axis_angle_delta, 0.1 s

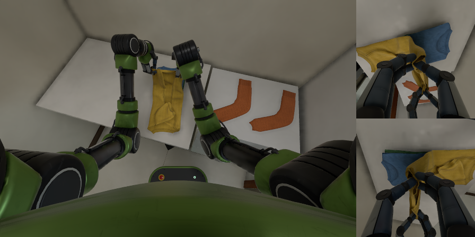R 607 -8 972, 13 10 -99, -99 5 -12, 0, tips 0 -6 142, 12 7 145, -12 7 145. L 623 121 977, 7 -14 -99, 90 -41 13, 0, tips 0 5 142, 12 -7 145, -12 -7 145. Base. Camera 94 0 1572, 40 0 -92, 0 -100 0

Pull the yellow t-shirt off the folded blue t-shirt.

right position: -4.0 0.4 0.6; rotation: -0.01 -1.00 0.00 1.9; thumb: 0.0 1.0 -0.5; index: 0.0 -0.9 -0.4; middle: 0.0 -0.8 -0.3
left position: -4.1 0.4 0.6; rotation: -0.34 -0.94 0.00 1.5; thumb: 0.0 -0.8 -0.4; index: 0.0 0.9 -0.4; middle: 0.0 0.8 -0.4
base: 0.0 0.0 0.0
